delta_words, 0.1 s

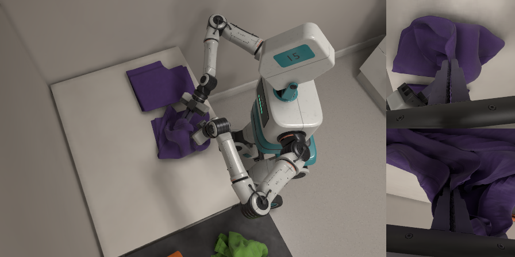R 13 1376 700, -49 60 -63, 79 1 -61, 4. L 82 1311 646, -30 90 31, -72 0 -69, 4. Base. Camera 2243, 5 89 46, 100 -6 0

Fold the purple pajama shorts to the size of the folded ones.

R left 1 down 1 away 1 ccw 6 open 2 L right 5 down 9 away 3 tipaway 1 tipleft 1 close 2 B500500500
